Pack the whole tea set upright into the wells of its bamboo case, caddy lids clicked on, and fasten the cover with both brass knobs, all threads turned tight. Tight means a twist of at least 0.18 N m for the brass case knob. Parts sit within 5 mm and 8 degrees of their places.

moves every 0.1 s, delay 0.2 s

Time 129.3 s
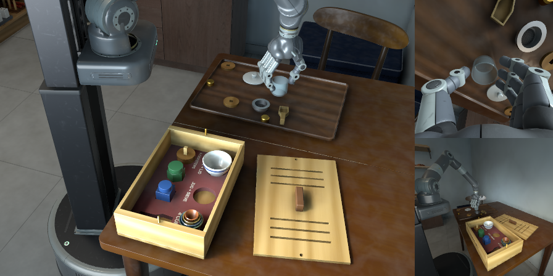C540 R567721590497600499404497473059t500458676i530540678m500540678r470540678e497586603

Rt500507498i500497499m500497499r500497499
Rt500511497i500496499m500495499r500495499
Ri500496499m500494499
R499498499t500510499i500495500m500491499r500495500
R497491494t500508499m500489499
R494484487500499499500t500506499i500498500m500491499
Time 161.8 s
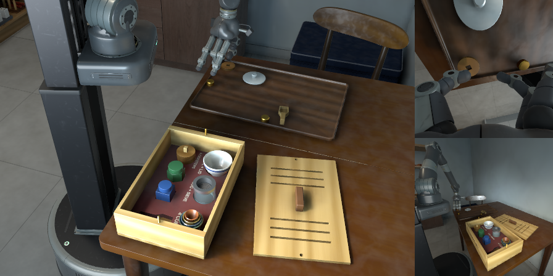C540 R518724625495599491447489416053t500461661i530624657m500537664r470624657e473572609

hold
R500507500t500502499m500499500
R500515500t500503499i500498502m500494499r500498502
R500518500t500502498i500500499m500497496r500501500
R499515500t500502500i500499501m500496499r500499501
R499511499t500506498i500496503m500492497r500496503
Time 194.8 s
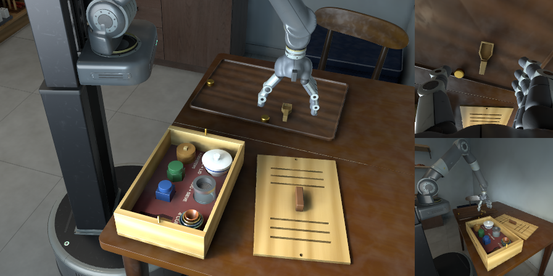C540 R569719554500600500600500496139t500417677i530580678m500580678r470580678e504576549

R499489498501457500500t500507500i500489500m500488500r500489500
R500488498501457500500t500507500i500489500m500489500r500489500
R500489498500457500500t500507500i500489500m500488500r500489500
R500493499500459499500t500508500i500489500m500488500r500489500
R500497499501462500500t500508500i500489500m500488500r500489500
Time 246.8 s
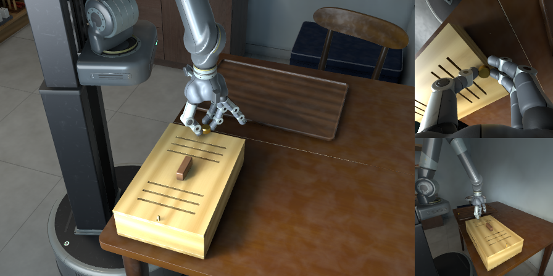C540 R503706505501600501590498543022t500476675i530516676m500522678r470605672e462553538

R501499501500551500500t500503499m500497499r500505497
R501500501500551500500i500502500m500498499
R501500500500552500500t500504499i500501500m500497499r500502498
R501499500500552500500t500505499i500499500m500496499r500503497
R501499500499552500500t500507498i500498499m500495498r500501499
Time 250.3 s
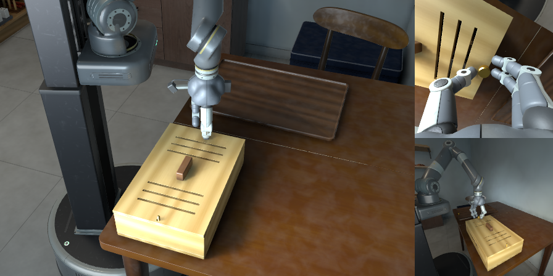C540 R503706505500600501498499600034t500471676i530526678m500528679r470616664e497573579

Rr500505496
R500499500500494500500
R500498500500473500500
R500497500500454500500e477477479
R500496500500447500500
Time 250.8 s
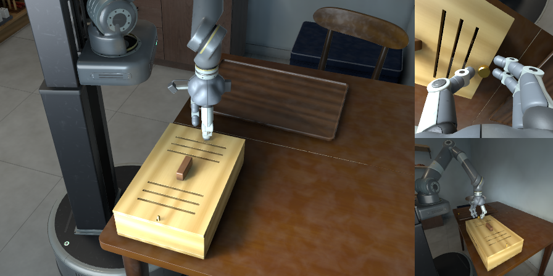C540 R503706505500600502489498599039t500468676i530529678m500530679r470624657e497573579

R500496500500446500500
R500498501500446501500
R500499500500447500500
R500499500500447500500
R500500500500447500500
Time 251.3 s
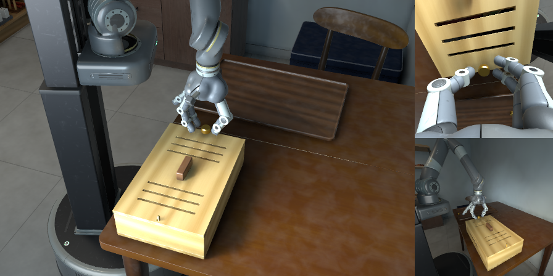C540 R503705505498600501409498542039t500468676i530529678m500530679r470624657e484561567

R500500501500446500500
R500500501500446500500
R500500500500447500500
R500500500500447500500
R500500500500447500500
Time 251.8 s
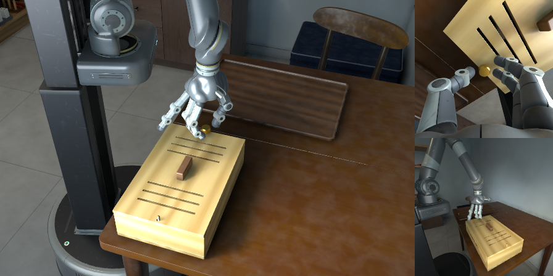C540 R503705506499600499417498444039t500468676i530529678m500530679r470624657e475556557

R499499500500446500500
R499499500500446500500
R500500500500447500500
R500501500500448501500
R500500500500449501500
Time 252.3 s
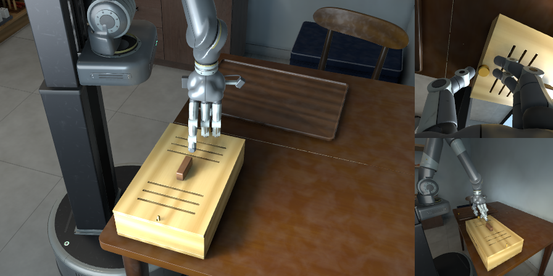C540 R503704505500600498506498400039t500468676i530529678m500530679r470624657e468553550

R500499500501449500500
R499500500501449500500
R499500500500449500500
R500500500500449500500
R500500500500449500500
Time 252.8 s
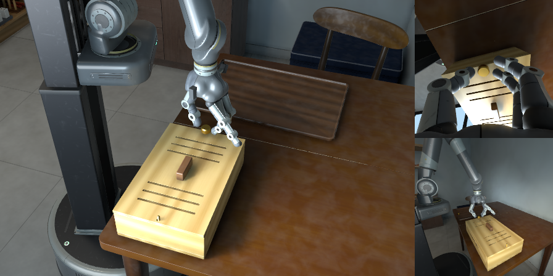C540 R503705505501600499587498450039t500468676i530529678m500530679r470624657e464553544

R500500499500449500500
R500500499500449500500
R500500500500448500500
R500500500500448500500
R500500500500449500500
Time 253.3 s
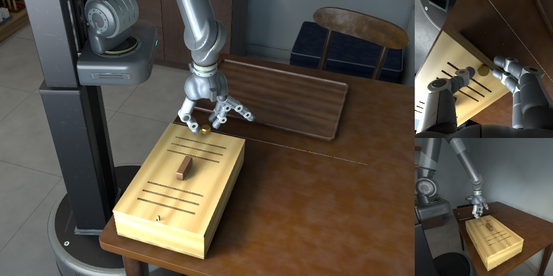C540 R503705505502600500589498545039t500468676i530529678m500530679r470624657e461552540

R500501500500448500500
R500502499500447500500
R501503499500447500500
R501504500500447500500
R500503500500461500500
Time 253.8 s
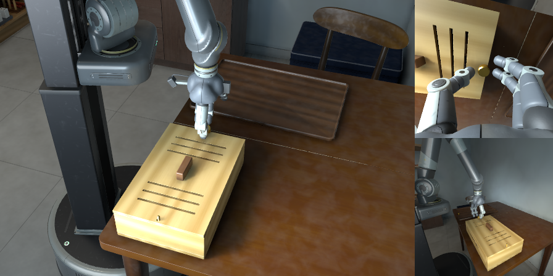C540 R503705505500600502509498600039t500468676i530529678m500530679r470624657e460553536

R500501500500483500500
hold
hold
Rt500502500m500498500
Rt500506500i500496501m500494500
hold
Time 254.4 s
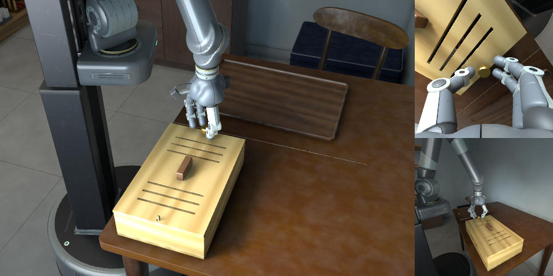C540 R503706505500600502464498593039t500468676i530529678m500530679r470624657e460553534

Rt500506499i500496500m500494499
Rt500501500i500498500m500498500
Rt500504499i500497499m500496499r500499501
Rt500507498i500494498m500494498r500493506
Rt500511496i500492497m500491497
Rr500492506
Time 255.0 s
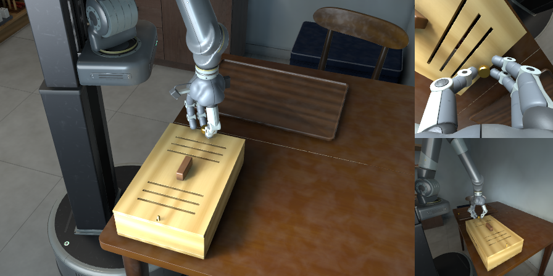C540 R503706505500600502465498594026t500475676i530524678m500523678r470624658e460553534

R500500500500514500500t500509497i500495499m500491497r500492506
R499500500500536500500r500492506
R499499501500550500500m500490497r500492505
R499499501500554500500r500492505
R500500501500554500500r500492505
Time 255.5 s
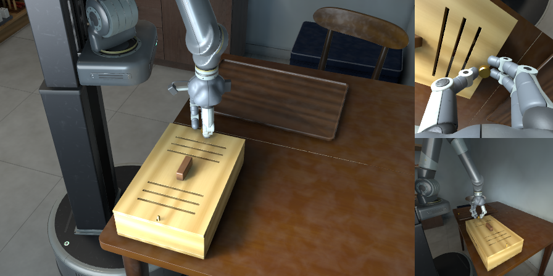C540 R503706505500600502500498600022t500477675i530516675m500523678r470612667e460553534

R500500501500554500500r500492505
R500499501500554500500r500492504
R500499501500552500500
R500500501500551500500
R501500502500551500500m500491498r500496502
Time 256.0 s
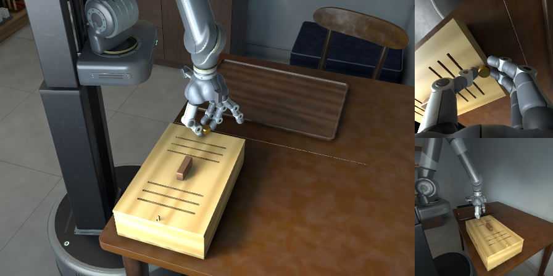C540 R503706505502600501586498551022t500477675i530516675m500522678r470599674e462553538

R501499502500551500500t500508498
R501499501500551500500i500501501m500492498
R501500501500552500500t500507498
R502500501500553500500t500506498i500502501m500494498
R502500501500553500500t500505498i500502500m500495498
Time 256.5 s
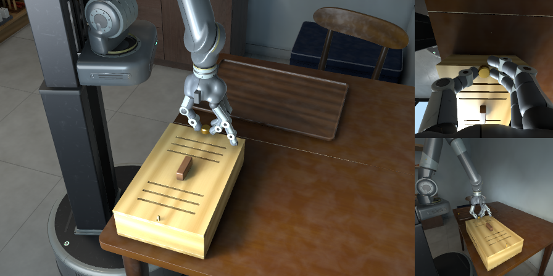C540 R502706505501600499590498457023t500476675i530516676m500522678r470595677e465553543

R502500500500553500500t500504499i500503501r500502499
R501500500500554500500t500503499i500503501m500496499r500505497e511502514
R501500500499555500500t500505499i500501501m500495499
R502500500499555500500t500506498i500499499m500494498r500502499
R501500500500556500500i500498499m500493498r500499501
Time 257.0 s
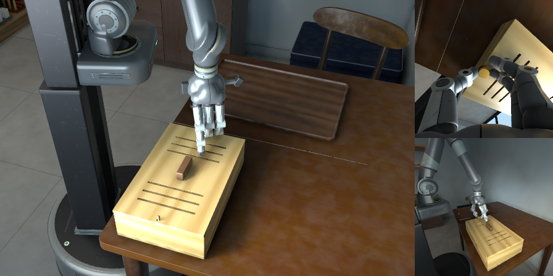C540 R503706506500600499510499400023t500476676i530519677m500523678r470597675e470554548

R501500499500556500500r500497502
R500500499500557500500t500505499i500500501
R500500500500557500500
R500500500499556500500
R500500499499556500500t500504499i500501500m500494499r500501499
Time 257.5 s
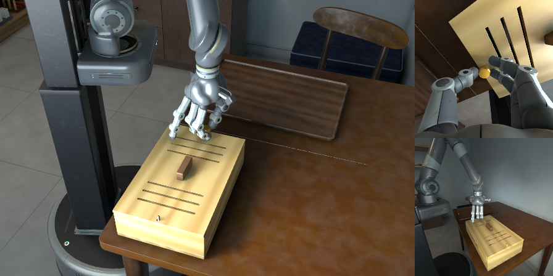C540 R503706506498600500417498445023t500476676i530518677m500523678r470596676e477557557

R500500500500556500500t500503499m500495499r500505497
R500500500500556500500t500502499i500502500m500496499r500509495
R500500500500556500500t500501500r500511494
R500500500500557500500i500502501m500496499r500511494
R499500500500557500500r500510494
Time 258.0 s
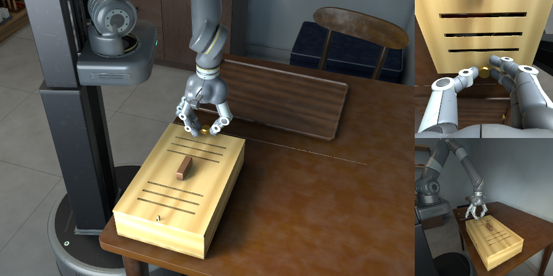C540 R503706505499600501412498548024t500476676i530520677m500523679r470602673e487563568

R499500500500556500500m500497499r500509494
R500500500500543500500i500501500r500507495
R500500500500520500500r500506496
Rt500502499r500504497
Rr500503498
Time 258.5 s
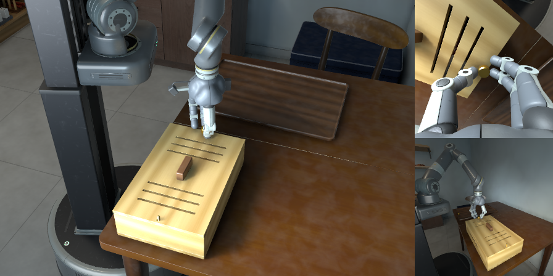C540 R503706505500600501486499599024t500475676i530522678m500523679r470616664e500577582

Rt500501499r500502498
Rt500501500m500499500r500501499
R500498500t500500501m500501500r500498502
R500496500500488500500t500499500i500502500m500502500r500501499e492490494
R500496500500467500500t500497500i500503500m500503500r500502499e483479485
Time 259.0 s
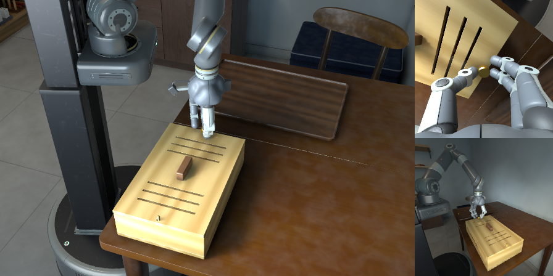C540 R503706505500600501487499599025t500475676i530522678m500523679r470617663e500577583

R500497500500452500500t500496500i500505500m500504500e477475479
R501498501500448500500t500493500i500507500m500506500r500502498
R501499502500448500500r500503497
R500500502500448500500t500497499m500503499r500505496
R499500501500448500500i500501500m500501499r500508493
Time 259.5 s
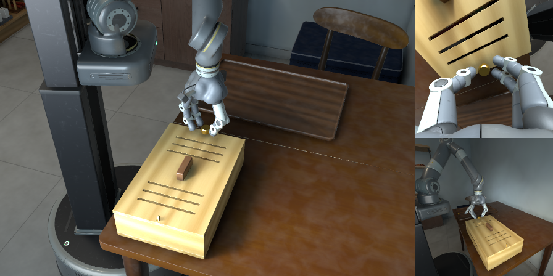C540 R503705506499600501423498564036t500470677i530528678m500529679r470618663e491567575

R499500501500448500500
R498500502500448500500
R498499501500448500500
R498499500500448500500
R497500500500449500500
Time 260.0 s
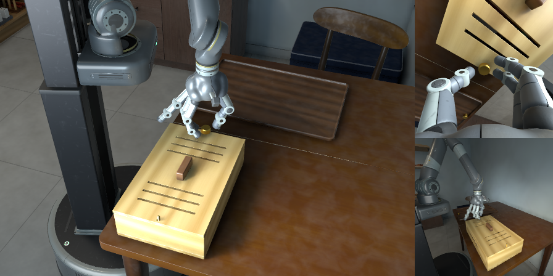C540 R503705507498600500405498470039t500468676i530530678m500530678r470624658e480558563

R497500499500449500500
R497500498500448500500
R497501498500448500500
R498502497500448500500
R499503497500460500500
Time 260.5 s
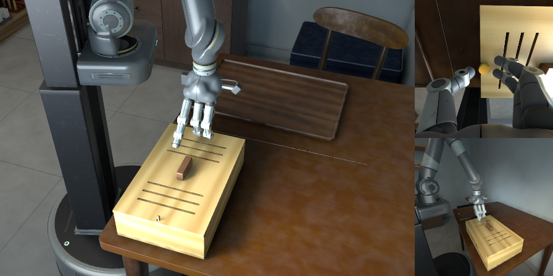C540 R501705506500600498474498403039t500468676i530530678m500530678r470624658e471554553

R500505498500481500500
R500504500
hold
R500500500
hold
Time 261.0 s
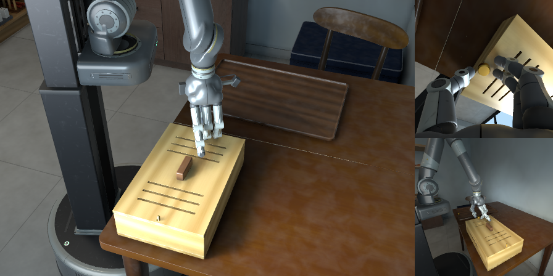C540 R501707505500600498521498402039t500468676i530530678m500530678r470624658e469554549

hold
Rt500508500i500491500m500492500r500501499
Rt500512500i500488500m500488500
Rt500512500i500488500m500488500
Rt500503499i500497499m500498499r500501499
Rt500511496i500492497m500492497r500499501
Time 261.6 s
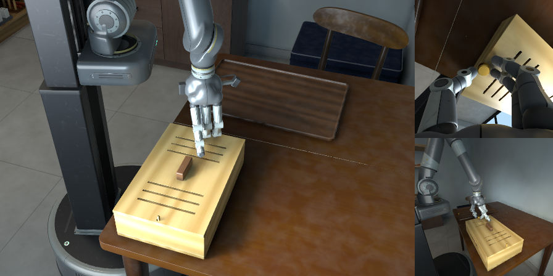C540 R501707505500600498521498402024t500475676i530522678m500523678r470623658e469554549

Rt500521490i500485493m500483493r500496504
Rt500528487i500480492m500477491r500492506
Ri500486494r500491507
R501499500500512500500t500527487i500492497m500474490r500492506
R501499501500534500500i500496499m500473489r500492505
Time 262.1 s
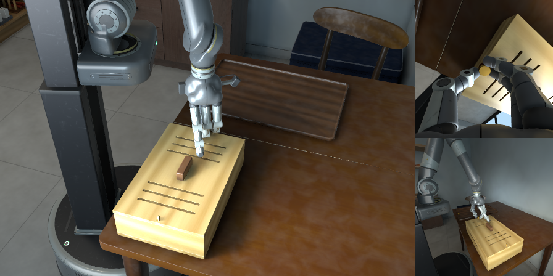C540 R501707505500600498521498402019t500480675i530505672m500522678r470617664e469554549

R501499502500550500500i500498500r500492505
R502499502500556500500r500492505
R502499502500557500500m500473489r500492505
R503499501500558500500
R503499501500558500500i500502501m500472488
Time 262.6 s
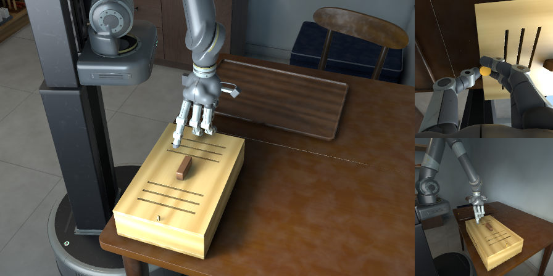C540 R501707507499600498448498415017t500481674i530500671m500522678r470605672e473555554

R502499500500558499500
R501499500500548499500i500504502m500471488
R500500499500525500500i500508505r500499500
R499500499501508500500
hold
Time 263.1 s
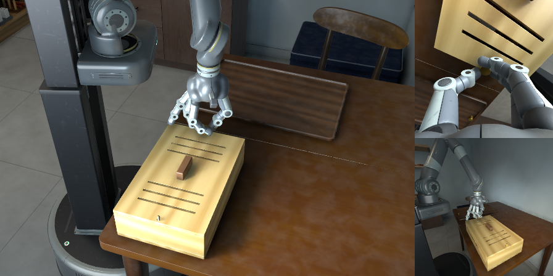C540 R503707508498600499400498492017t500482674i530496669m500522678r470600674e482560565

Rt500524488i500510505m500469486r500497501
R498499499t500514494i500505503m500482494r500498501
R497497499t500501499i500501500m500498499r500501500
R497495499500491500500t500499500m500501500
R495494499500468500500t500498500i500503500m500503500
